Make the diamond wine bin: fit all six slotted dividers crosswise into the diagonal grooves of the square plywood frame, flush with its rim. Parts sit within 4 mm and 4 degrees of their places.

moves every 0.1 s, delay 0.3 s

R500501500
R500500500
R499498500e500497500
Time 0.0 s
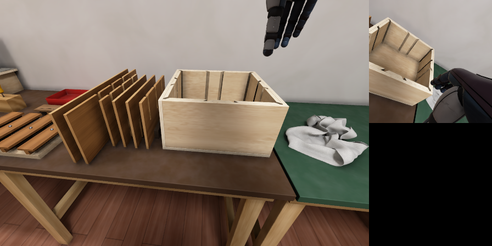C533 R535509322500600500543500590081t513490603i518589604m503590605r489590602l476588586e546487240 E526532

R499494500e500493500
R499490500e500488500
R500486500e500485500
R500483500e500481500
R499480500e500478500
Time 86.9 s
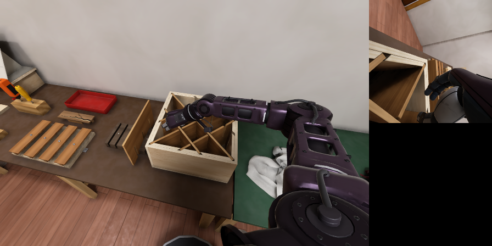C549 R485628356479584549407498463028t513519604i520560606m506560605r492534555l482532549e574575314 E476549

R446501512501521499500
R447502512501521499500
R448504511501520499500
R452507509501519499500
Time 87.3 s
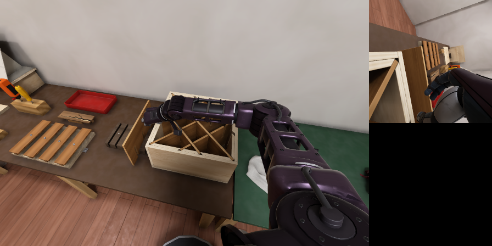C549 R465627360493584554401498489028t513519605i520560606m506560605r492534556l482532550e556580320 E476549

R463511507501515499500
R476515504501510499500
R489512501500505500500
R496507500
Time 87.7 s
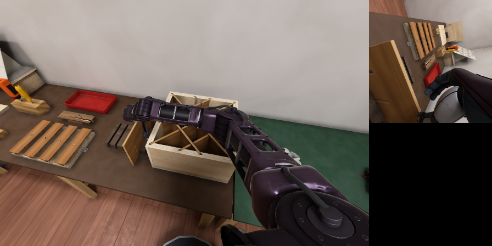C549 R446628364508584554401499515028t513519605i520560606m506560605r492534556l483533550e532586320 E476549

hold
hold
hold
hold
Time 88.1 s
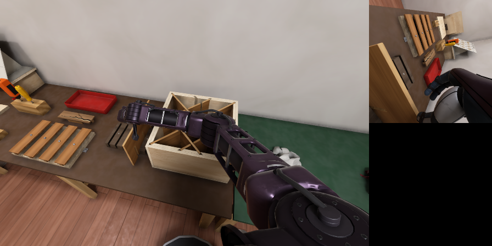C549 R441632365511583554402500521028t513519605i520560606m506560605r492534556l483533550e523589318 E476549

hold
hold
R500501500
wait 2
R500501499
hold
R501505501t500505500i500494500m500495500
R501513504501500499500
R501520505t500505500i500494500m500495500
R501523504t500505500i500494500m500495500
R501521503501500500500t500504500i500494500m500495500
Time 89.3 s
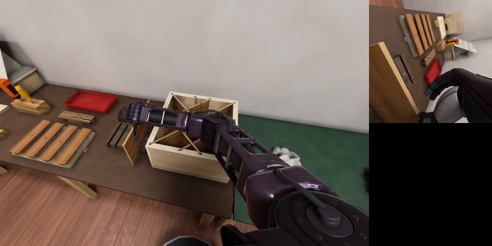C549 R442632365511583554402500521028t513519605i520560606m506560605r492534556l483533550e523589318 E476549

R500519502t500504500i500494500m500495500
R500514501501500500500t500505500i500494500m500495500
R500508500502500500500t500505500i500494500m500495500
Rt500500499i500498500m500495500
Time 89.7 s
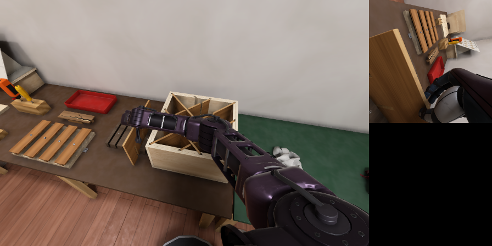C549 R442640368512583555402500521013t513526605i520551606m506552605r492534556l483533550e521592316 E476549

R500501499502500500500i499499499
R500501500502500499500t502517494i498490496m499494496r500500499l500500499
R500501499502500499500t504531486i496485493m499489493r500500497l500500498
Rt506539479i495480491m498485490
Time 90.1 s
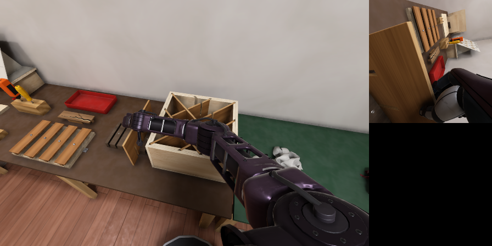C549 R442644368512582556402500521006t512528605i521547607m506547606r492534556l483533550e520593315 E476549

R499500499501500500500t505537479i496479490m498484490l501500498
Rr500500498l501500498
Ri496479489r500500498
Rt505535479r500500498l500500498
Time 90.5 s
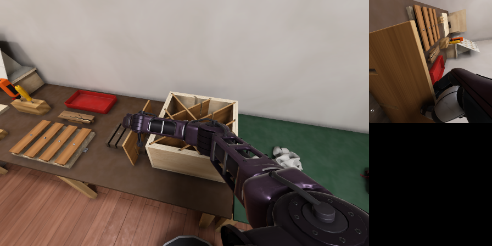C549 R442644368513580558402500521003t513530604i517546606m507546605r492534553l482533548e520594315 E476549

hold
Rr500500498l500500498
hold
hold
Rr500501498l500501499
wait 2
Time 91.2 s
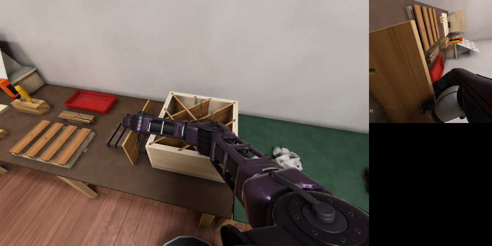C549 R442644368513580558402500521003t513531604i520546606m505546605r492533549l482533544e520594314 E476549

Rt504535480l501498502
hold
Rl501499502
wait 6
R500489498501500500500
R500476498
R500461499502501500500
R500452499503501499500e507478513
R499445499503501499500
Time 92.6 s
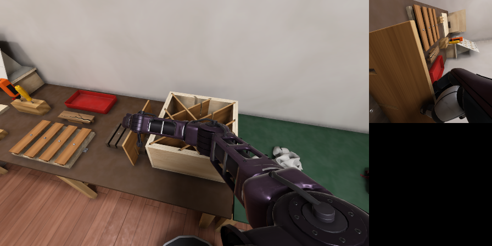C549 R442643368513580559402500521003t513531604i520546606m505546605r492534548l483532546e520594315 E476549

R499441499503501500500
R499441499503501500500
R500441499503501500500
R502441499503500499500
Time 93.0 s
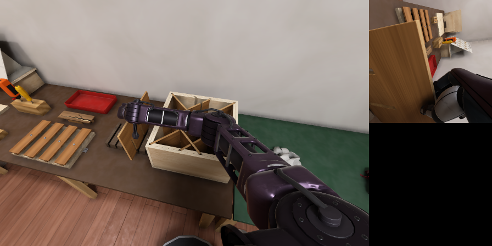C549 R442625368513578561403499522003t512531604i520545606m505546605r492534548l483532546e523587319 E476549

R508443499503499499500
R524453501503496500500e526475510
R541467503502491500500
R555483505501488500500
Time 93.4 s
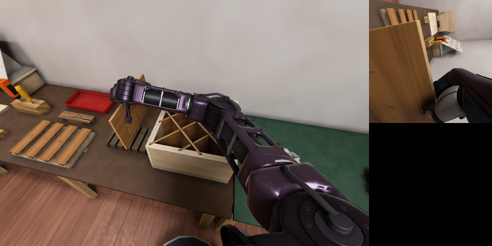C549 R442602368514576564403498523003t512531604i520545606m505546605r492534548l483532546e524577323 E476549

R560495506500486500500
R561503506500486500500
R561505506500485500500
R561505506500485500500
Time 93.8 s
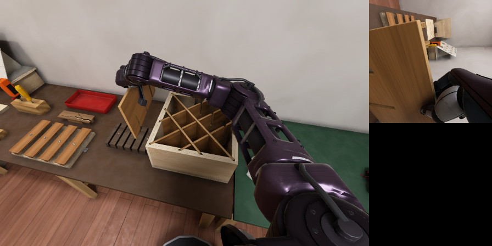C549 R456587369507574567401498513003t512531604i520545606m505546605r492534548l483532546e539569326 E476549

R562505507499485500500
R561504507499486500500
R561505507500486500500
R561505507500486500500
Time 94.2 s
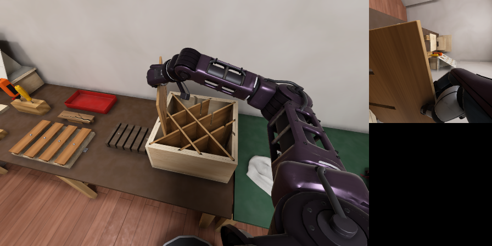C549 R479588372494574567400498493003t512531604i520545606m505546605r492534548l483532546e564568321 E476549

R561505507500486500500
R560504507500486500500
R559504507500486500500
R554503506500487500500
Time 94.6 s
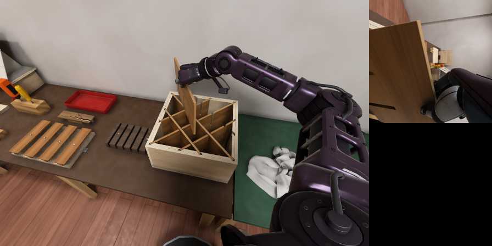C549 R502589375481574564403498474002t512531604i520545606m505546605r492534548l483532546e581565311 E476549

R546503505501489500500e505495497
R535503504501492500500
R525503503500494500500
R513502501
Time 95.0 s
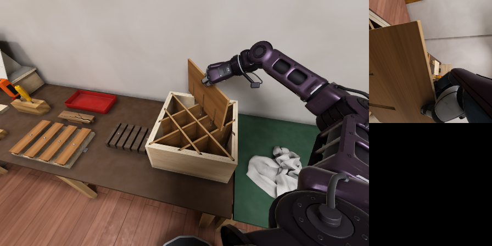C549 R524591378469574560410498456002t512531604i520545606m505546605r492534548l483532546e588564306 E476549

hold
hold
hold
R500501499
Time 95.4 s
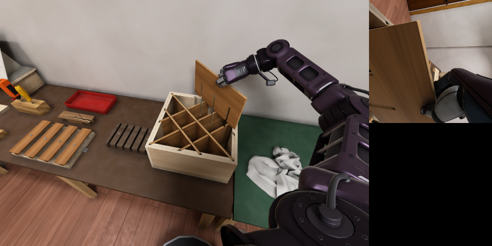C549 R535592379463574557415497448002t512531604i520545606m505547605r492534548l483532546e588564306 E476549

hold
R500505500499501502500
R500509501499501505500
R500513500499501505500
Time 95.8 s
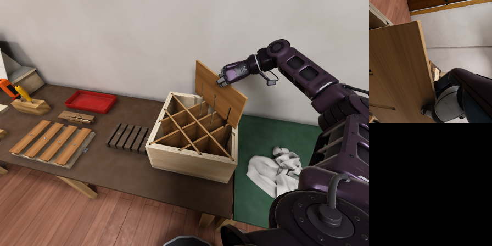C549 R535592379464574557414497448002t512531604i520545606m505547605r492534548l483532546e588564306 E476549

R501514499
R501512498500500502500
R501511498
R502509496499500500500
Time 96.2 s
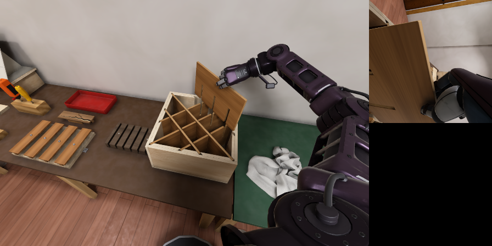C549 R536595380461573556414493449002t512531604i520545606m505547605r492534548l483532546e588565306 E476549

R503507494498500498500
R501504495497500498500
R499504498497500498500
R497505502498500498500
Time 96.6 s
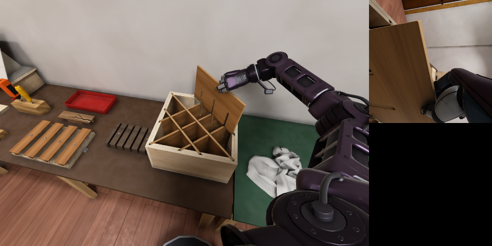C549 R536599379460573555414491449002t512531604i520545606m505547605r492534548l483532546e588567305 E476549

R496505503498500498500
R497504501
hold
hold
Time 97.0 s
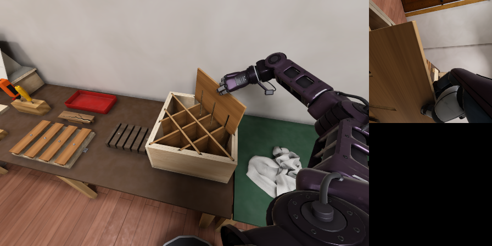C549 R537601379462576553414492450003t512531604i520545606m505547605r492534548l483532546e588567306 E476549

R499499499
hold
R498505500
R498514500498500499500
R498523500
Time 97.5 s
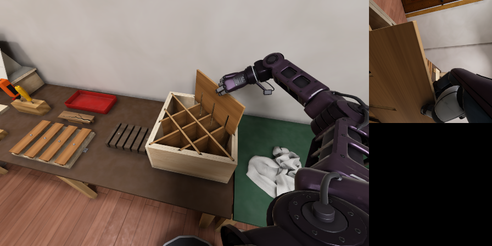C549 R536602379462577552414492450003t512531604i520545606m505547605r492534548l483532546e587568306 E476549

R498530500
R499535500
R499537499
R499537499
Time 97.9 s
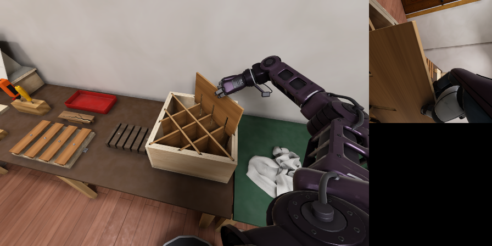C549 R536607379463578550414491450002t512531604i520545606m505547605r492534548l483532546e585570307 E476549

R499536499
R500536499500500499500
R500537499
R500535499
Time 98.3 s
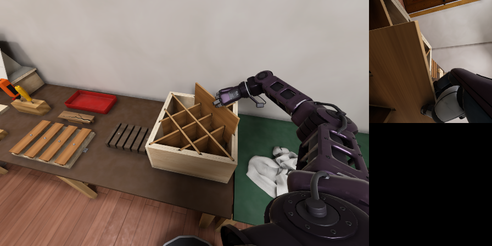C549 R536621380463578550414491450002t512531604i520545606m505547605r492534548l483532546e582576308 E476549

R499530499
R499524499
R499517499
R500510499
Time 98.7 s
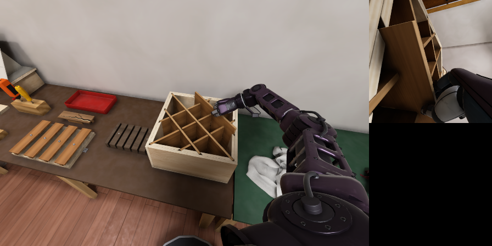C549 R536635380463578550414491450002t512531604i520545606m505547605r492534548l483532546e576583309 E476549

hold
R500501499
hold
hold
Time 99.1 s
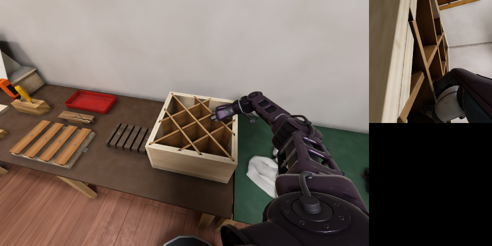C549 R536643379463579550414492450002t512531604i520545606m505547605r492534548l483532546e572586310 E476549

R499501500499500500500t502519492i497489495m499491495
Rt500501500i500499500m500499500
R499500500499500499500t500498500i500502500m500502500
R499500500499500499500t500496500i500504500m500504500
R499501500498500499500t500491499i500512499m500510499r500500502l500500501
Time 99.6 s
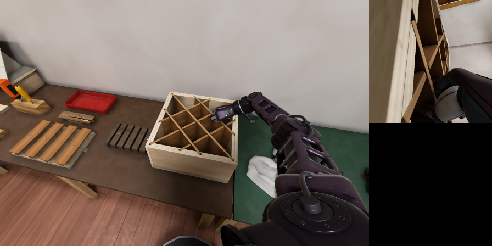C549 R536643380463579549414491450003t512530604i519545606m505547605r492534548l483532546e572586310 E476549

R499499499498499499500t501488499i500516499m500514499r500500503l500500503
R500487497t501492500i500511499m500509500r500499503
R502473494500500499500t501497501i500504500r500500505
R503459488500503500500i500499500m500499500
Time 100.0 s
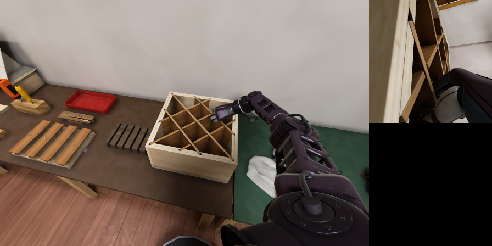C549 R536643380464580548414491450017t512524604i520553606m505554605r492534549l483532546e571586311 E476549

R501453480499507500500t500501500m500499500l500500501
R496454470499513500500
R491460462500517500500r499500501
R489466458500519501500l500501501
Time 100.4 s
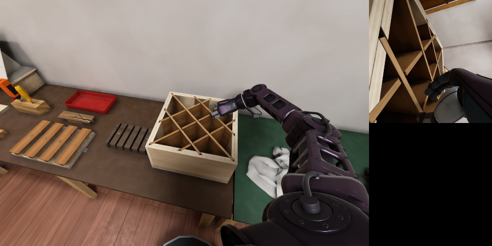C549 R537631377466581548413492452029t513518605i520560605m505560605r492534554l483532549e579582308 E476549

R489470459500519501500
R491477467499516501500
R492483476500511501500
R495491488
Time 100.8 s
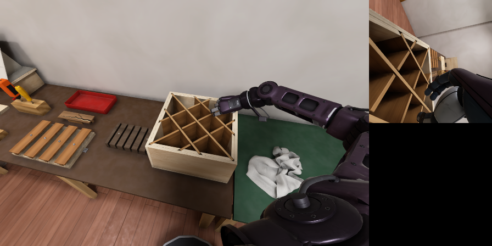C549 R535616363478581554404492473028t513519604i520560605m505560605r491534555l482532550e597566295 E476549

R497497495500502501500
hold
hold
R499501500
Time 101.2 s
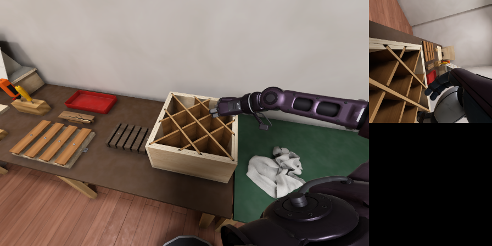C549 R533610355485581557401492486028t513519604i520560605m505560605r491534555l482533550e603554288 E476549

hold
hold
hold
hold
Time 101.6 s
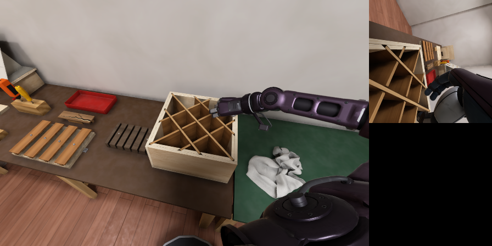C549 R533610355485581557401491487028t513519604i520560605m505560605r491534555l482533550e603554288 E476549

hold
hold
hold
hold
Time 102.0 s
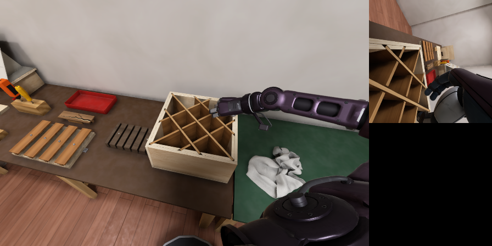C549 R533610355485581557401491487028t513519604i520560605m505560605r491534555l482533550e603554288 E476549

hold
hold
hold
hold
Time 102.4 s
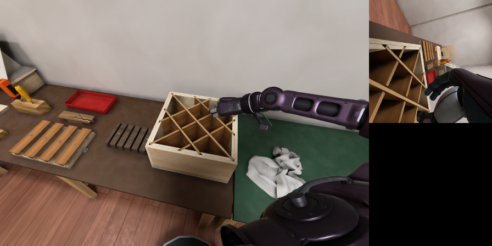C549 R533610355485581557401491487028t513519604i520560605m505560605r491534555l482533550e603554288 E476549

done
